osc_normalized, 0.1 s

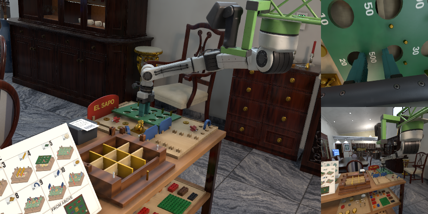R 961 -71 35, 0 8 -100, 0 -100 -8, 32. Base. Camera -3 1368 720, 48 -80 -35, -84 -54 8

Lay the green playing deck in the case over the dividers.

[0.000, 0.000, 0.080, 0.000, 0.000, 0.000, 0.62, 0.000, 0.000, 0.000]
